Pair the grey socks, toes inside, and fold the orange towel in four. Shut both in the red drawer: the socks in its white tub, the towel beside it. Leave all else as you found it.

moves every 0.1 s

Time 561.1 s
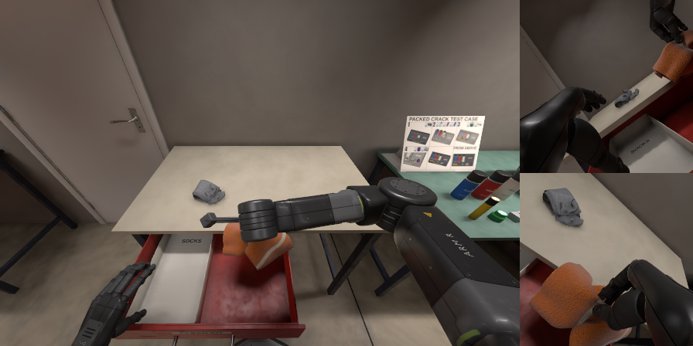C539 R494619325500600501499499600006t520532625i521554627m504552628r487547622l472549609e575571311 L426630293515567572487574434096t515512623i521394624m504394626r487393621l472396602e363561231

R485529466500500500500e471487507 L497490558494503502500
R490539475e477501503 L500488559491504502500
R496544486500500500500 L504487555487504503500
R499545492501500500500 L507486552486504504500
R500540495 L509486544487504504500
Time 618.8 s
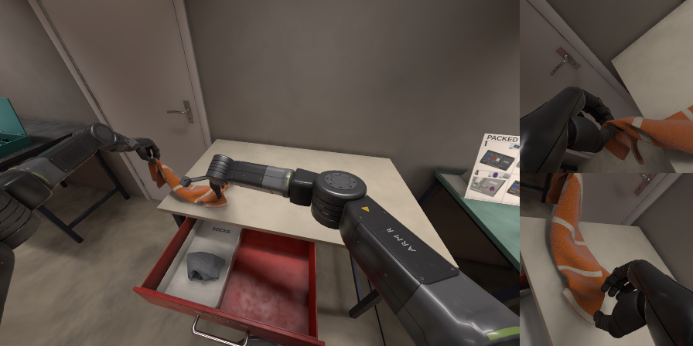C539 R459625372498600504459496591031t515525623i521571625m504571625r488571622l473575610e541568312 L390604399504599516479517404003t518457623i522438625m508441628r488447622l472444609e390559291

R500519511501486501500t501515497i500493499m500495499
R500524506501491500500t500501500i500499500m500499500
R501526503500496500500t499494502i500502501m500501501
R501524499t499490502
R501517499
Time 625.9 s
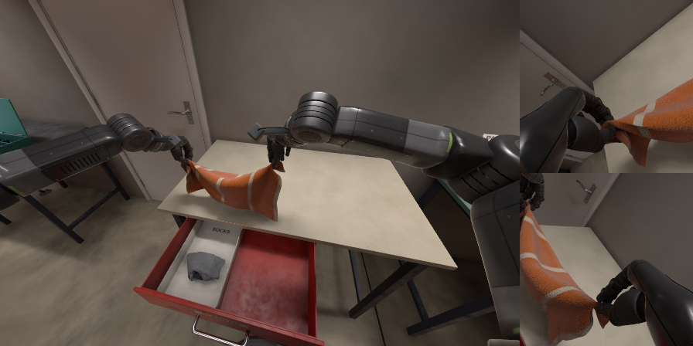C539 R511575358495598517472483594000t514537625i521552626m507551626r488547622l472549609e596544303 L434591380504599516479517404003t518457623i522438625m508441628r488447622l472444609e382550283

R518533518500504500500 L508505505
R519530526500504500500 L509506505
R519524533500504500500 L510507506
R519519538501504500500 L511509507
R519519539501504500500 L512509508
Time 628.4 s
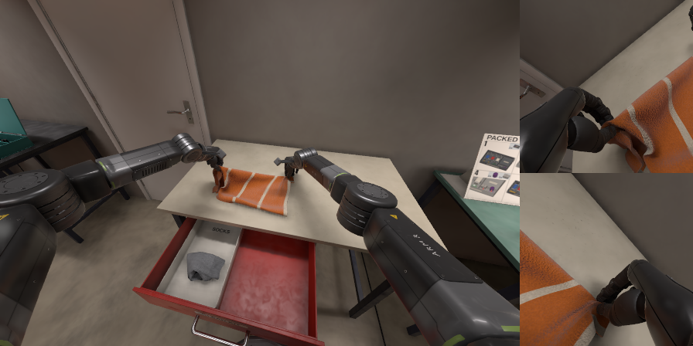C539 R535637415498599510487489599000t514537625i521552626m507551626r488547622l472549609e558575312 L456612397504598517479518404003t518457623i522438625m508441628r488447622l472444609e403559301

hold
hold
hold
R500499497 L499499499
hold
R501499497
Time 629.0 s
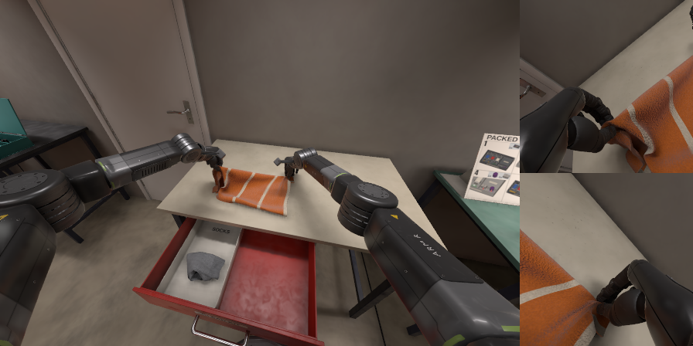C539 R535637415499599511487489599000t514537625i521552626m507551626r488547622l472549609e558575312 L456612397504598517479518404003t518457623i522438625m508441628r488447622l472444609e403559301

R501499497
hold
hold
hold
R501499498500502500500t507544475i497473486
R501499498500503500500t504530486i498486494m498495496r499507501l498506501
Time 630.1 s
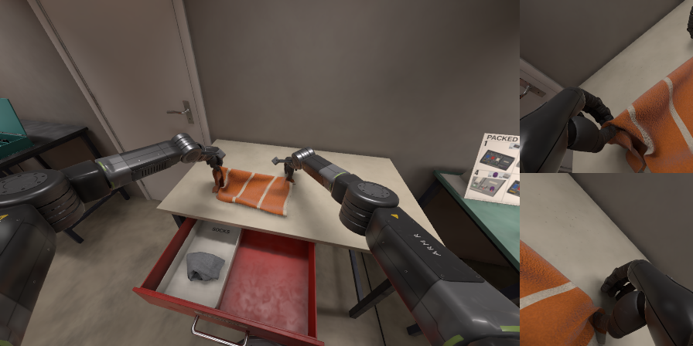C539 R536637415499599510494490599036t515521624i521573625m504572625r488571622l472572609e559575312 L456612397504598517479518404003t518457623i522438625m508441628r488447622l472444609e403559301

R499479495500503500500i500501500r500502500
R499469492500505500500t500501500i500499500
R498467487500506500500
R495472477499506500500i500499500
R491483467498506500500
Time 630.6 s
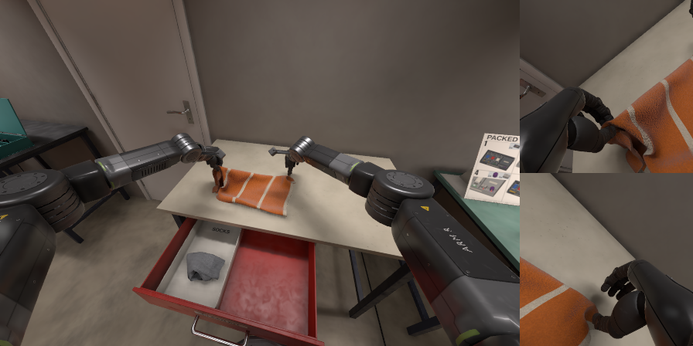C539 R534624409501600510503490599036t515521624i521572625m504572625r488573622l472574609e571567312 L456612397504598517479518404003t518457623i522438625m508441628r488447622l472444609e403559301

R488491461497506501500
R488495459496506501500
R488497459496506501500
R488497460496506500500e513500496
R489498466497505500500 Le503496503
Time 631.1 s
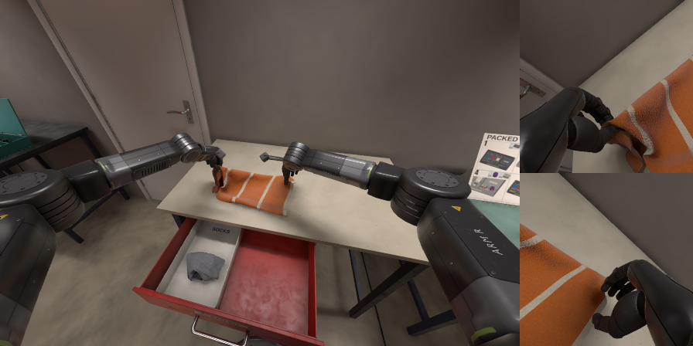C539 R528622389501600505514495599036t515521624i521572625m504572625r488573622l472574609e583564309 L456612397504598517479518404003t518457623i522438625m508441628r488447622l472444609e403559301

R491498472497504500500
R495498484
R498499493
hold
hold
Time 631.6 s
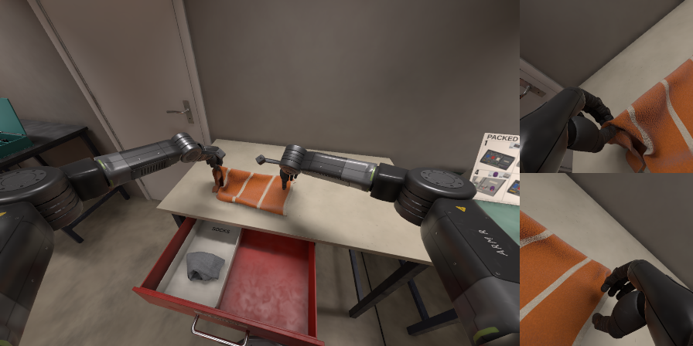C539 R526621384501600503516497599036t515521624i521572625m504572625r488573622l472574609e584564309 L456612397504598517479518404003t518457623i522438625m508441628r488447622l472444609e403557301

hold
hold
R499499500
hold
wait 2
R503504506
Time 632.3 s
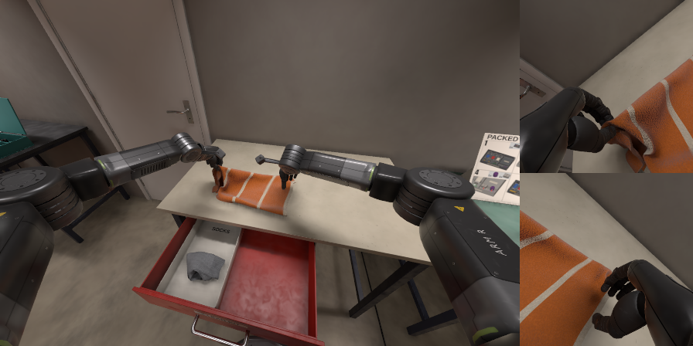C539 R526622384501600503516497599036t515521624i521572625m504572625r488573622l472574609e584564309 L456612397504598517479518404003t518457623i522438625m508441628r488447622l472444609e403557301

R505510514
R506519522
R506524524
R505527518
R502526508
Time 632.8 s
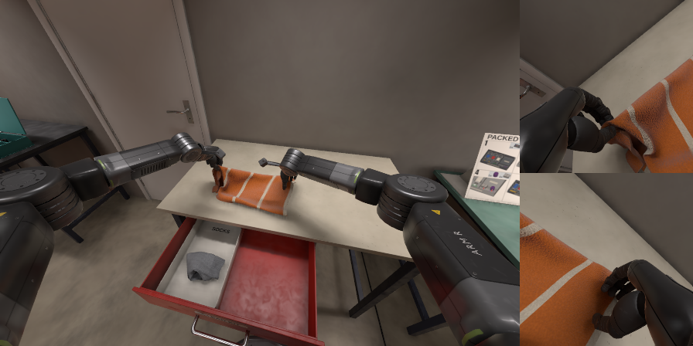C539 R528633394501600502516498599036t515521624i521572625m504572625r488573622l472574609e577569310 L456612397504598517479517404003t518457623i522438625m508441628r488447622l472444609e403557301

R500522501
R501516499
R501508498
hold
hold
R500501499
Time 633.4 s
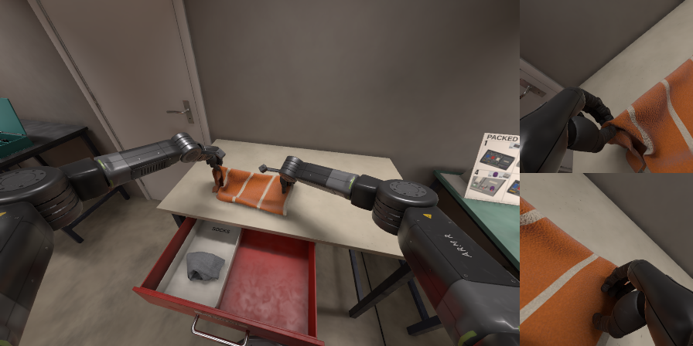C539 R528638394501600503516497599035t515522624i521572625m504572625r488573622l472574609e576572310 L455612397504598517479518404003t518457623i522438625m508441628r488447622l472444609e403557301

hold
hold
Rt500505500i500496500m500496500r500495500l500494500
hold
Ri500496500m500496500r500495500l500494500
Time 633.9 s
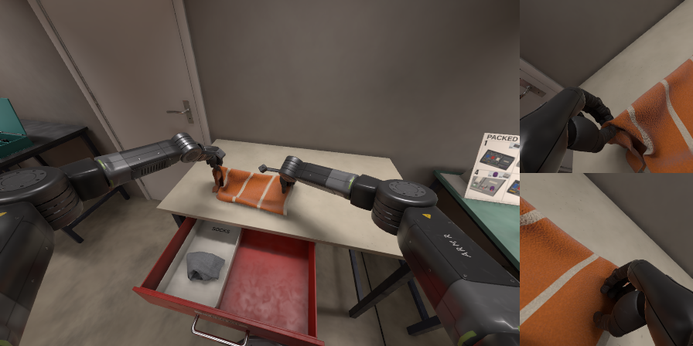C539 R528639394501600503516497599029t515525624i521568625m504569625r488568622l472569609e575572310 L456612397504598517479518404003t518457623i522438625m508441628r488447622l472444609e403557302

Rt500504500i500496500m500496500r500495500l501495500
Rt500504500i500496500m500496500r500495500l501495500
Rt500504500i500496500m500496500r500495500l500495500
Rt501505500i500495500m500496500r500495500l500496500
Rt501505500i500495500m500496500r500495500l500496500
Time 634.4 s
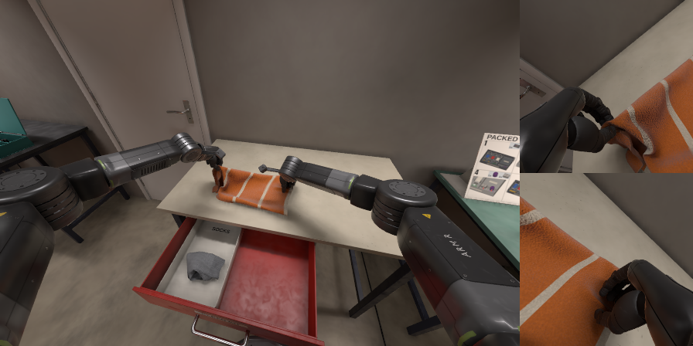C539 R528639394501600503516497599018t515529624i521562625m504562625r488561622l472561609e575572310 L456612397504598517479518404003t518457623i522438625m508441628r488447622l472444609e403557302

Rt500505500i500495500m500496500r500495500l500496500
Rt500505500i500495500m500496500r500495500l500496500
Rt500505500i500495500m500496501r500495500l500496500
Rt500506500i500495500m500496501r500494500l500496500
Rt500506500i500494500m500495500r500494500l500496500
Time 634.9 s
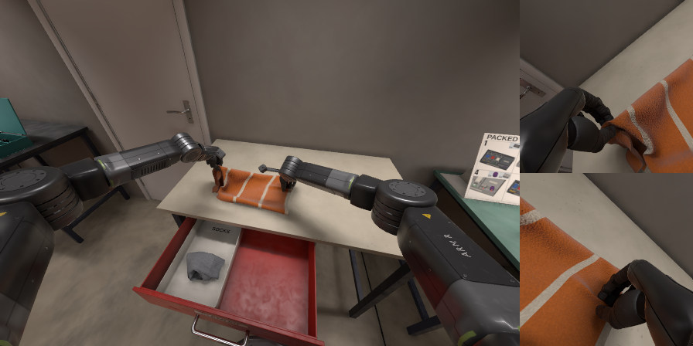C539 R528638394501600503516497599006t515535625i521555626m504556626r488552622l472555609e575572310 L456612397504598517479518404003t518457623i522438625m508441628r488447622l472444609e403557302

Rt500506500i500494500m500494500r500494500l500495500
Rt500508499i500493498m500494499l500495500
Rt500503499i500492498m500494500
Ri500496499m500494500
Rt502522493i498488496m500495497
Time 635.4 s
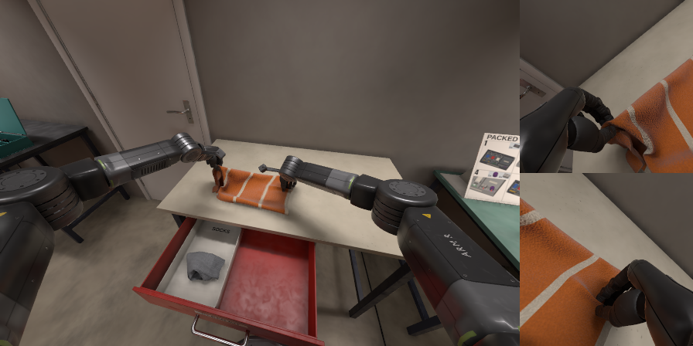C539 R528638395501600503516497599002t515534626i522552626m504550627r488547622l472549609e575572310 L456612397504598517479518404003t518457623i522438625m508441628r488447622l472444609e403557302

Rt504538483i497481491m500492494
Rt507549473i497474487m501488492
hold
Rm503487493
Rt506545473i497473486
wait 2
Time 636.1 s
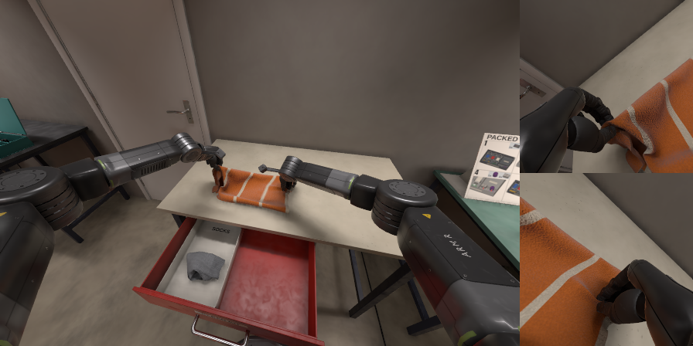C539 R528638394500600503516497599000t515540625i521553626m501551625r488547622l472549609e575572310 L456612397504598517479518404003t518457623i522438625m508441628r488447622l472444609e403557302

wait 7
R502496499 L500495501500499500500
R502485499 L498489503500497500500
R503472501501500500500 L496483505500496500500
R503461504502498500500 L495482505500496500500
R506455507503497500500 L495482505500496501500
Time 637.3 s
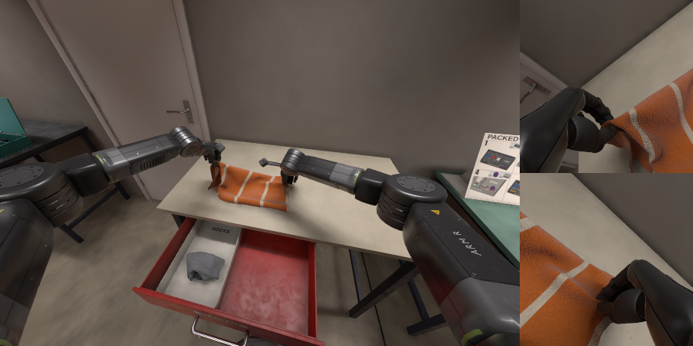C539 R529629395501600504515496599000t515540625i521553626m501551625r488547622l472549609e578568310 L454607399503598517483517403003t517457623i522438625m508441628r488447622l472444609e404555302

R506453509504495500500 L495482505500496501500
R507452511505495500500 L495482505500496500500
R508453512505495499500 L495483506500496500500
R507452511505495500500 L495482506500495500500
R507453511505495500500 L495481505500496500500
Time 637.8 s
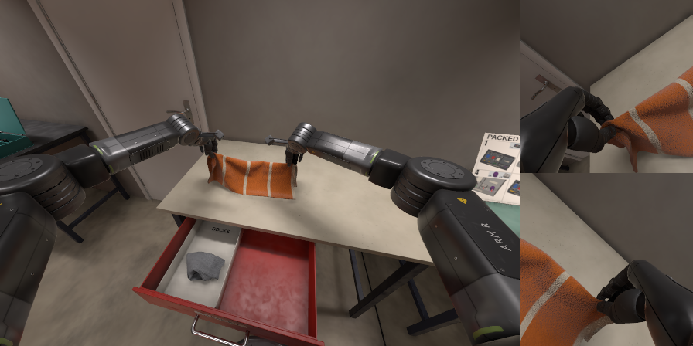C539 R532606401501599512507488599000t515540625i521553626m501551625r488547622l472549609e581557310 L451598403502599517490517402003t517457623i522438625m508441628r488447622l472444609e406552303

R507457510505495500500 L495482505500496500500
R506465508504496500500 L495482505500496500500
R504477504503497500500 L496486504500496500500
R502489501 L497492502
hold
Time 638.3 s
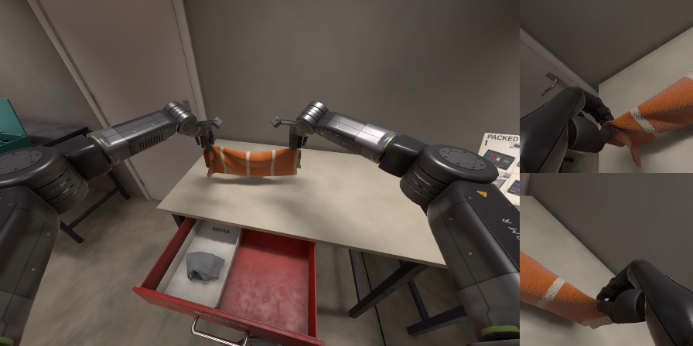C539 R534591405500598518501482598000t515541625i521553626m501551625r488547622l472549609e583552309 L449592405501599517496517402003t517457623i522439625m508441628r488447622l472444609e408549304

hold
L501499498
R500499499
hold
hold
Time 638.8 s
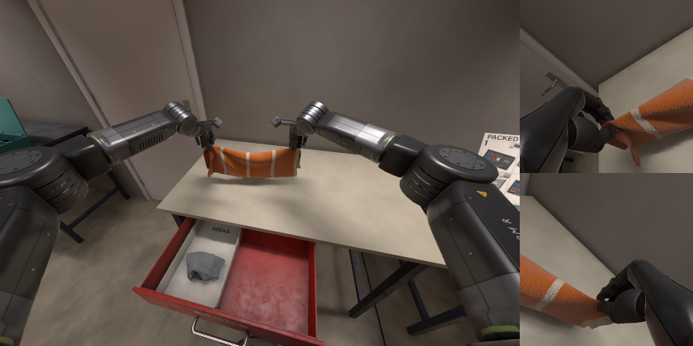C539 R534592405500598518501482598000t515541625i521553626m501551625r488547622l472549609e583552309 L449592405501599517496517402003t517457623i522439625m508441628r488447622l472444609e408549304

hold
hold
hold
hold
hold
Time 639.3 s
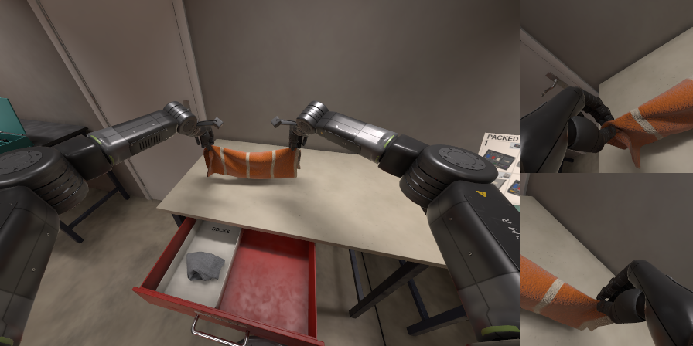C539 R534592405500598518501482598000t515541625i521553626m501551625r488547622l472549609e583552309 L449592405501599517496517402003t517457623i522439625m508441628r488447622l472444609e408549304

hold
hold
hold
hold
hold
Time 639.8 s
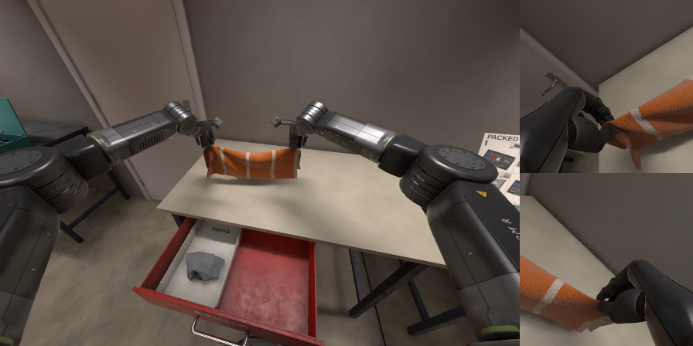C539 R534592405500598518501482598000t515541625i521553626m501551625r488547622l472549609e583552309 L449592405501599517496517402003t517457623i522439625m508441628r488447622l472444609e408549304

hold
hold
hold
hold
hold
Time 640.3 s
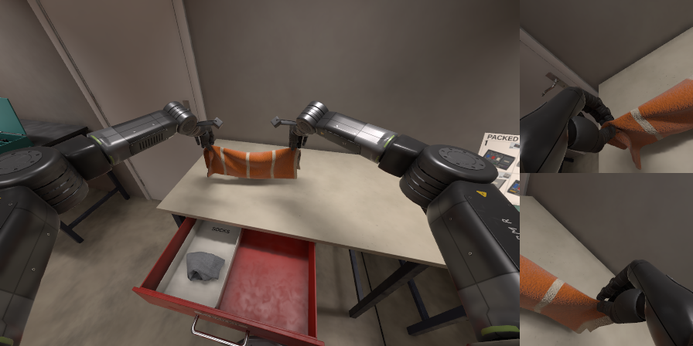C539 R534592405500598518501482598000t515541625i521553626m501551625r488547622l472549609e583552309 L449592405501599517496517402003t517457623i522439625m508441628r488447622l472444609e408549304

hold
hold
hold
hold
hold
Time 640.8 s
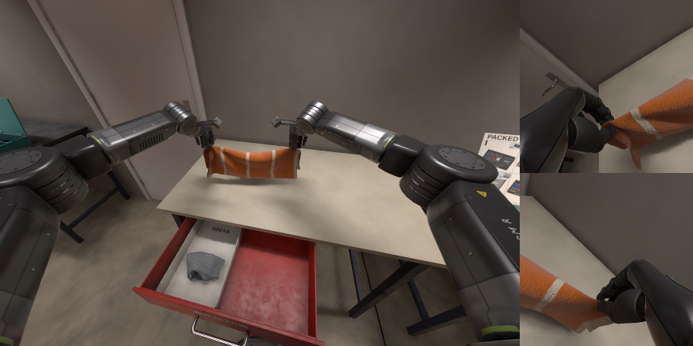C539 R534592405500598518501482598000t515541625i521553626m501551625r488547622l472549609e583552309 L449592405501599517496517402003t517457623i522439625m508441628r488447622l472444609e408549304

hold
hold
hold
hold
hold
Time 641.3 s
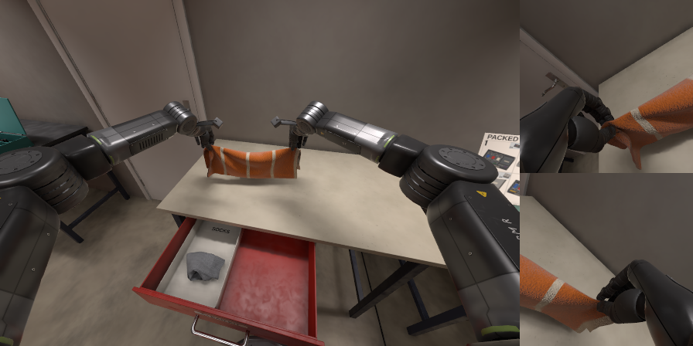C539 R534592405500598518501482598000t515541625i521553626m501551625r488547622l472549609e583552309 L449592405501599517496517402003t517457623i522439625m508441628r488447622l472444609e408549304

R499503488499502500500 L498508502499502500500
R498509477499504500500 L496517503498505500500
R497515466498506500500 L495526496497506500500
R496518461497507500500 L494526487497505500500e489509494
R495520458497506500500 L492527477497504501500
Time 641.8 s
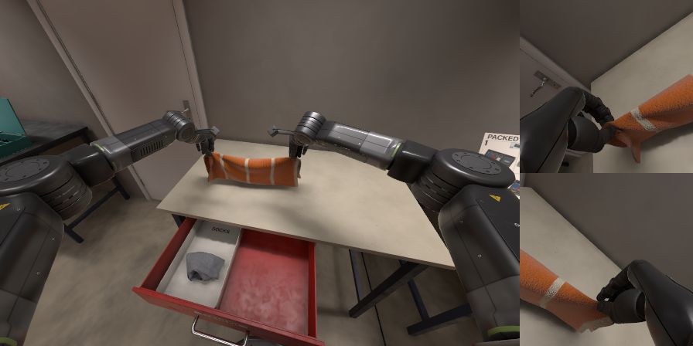C539 R533597394501599515508485599000t515540625i521553626m501551625r488547622l472549609e589553307 L447601404502599513489513402003t517457623i522439625m508441628r488447622l472444609e406554303

R494522459497505500500 L491525472497503501500
R494525461497504500500 L492525470497503500500
R493528463497503500500 L493526470497502500500
R493529464496503501500 L493526470497502500500
R494530465496503501500 L494527470496502501500
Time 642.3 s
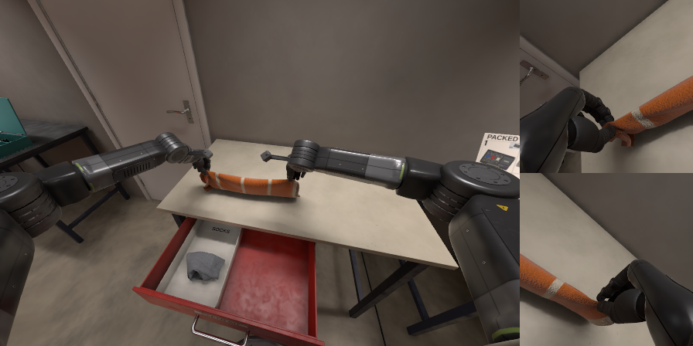C539 R530610375501599510515489598000t515540625i521553626m501551625r488547622l472549609e594558305 L443614390501600509484509402003t517457623i522439624m508441628r488447622l472444609e395558296

R494530466496502501500 L494526471496502501500
R493531467496502500500 L494526471497502501500e486506488
R493531468496502500500 L494526473497502500500
R493531468496502500500 L495525474497502500500
R494529471496502501500 L495524476497502500500
